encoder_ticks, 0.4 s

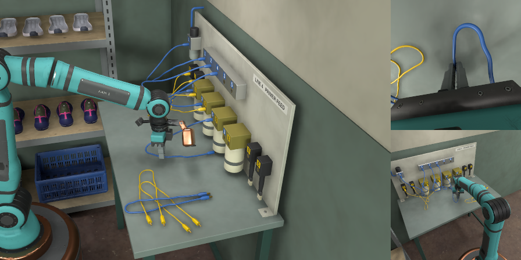R joints 12 1 110 -1 66 17, 648 -132 31, 4 -2 -100, 49 87 0, 5. Camera 278 -1407 983, 31 79 -53, 93 -35 2
2189,2065,3296,2039,2797,2245,5

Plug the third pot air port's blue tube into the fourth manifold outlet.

2171,2036,3337,2020,2796,2578,6
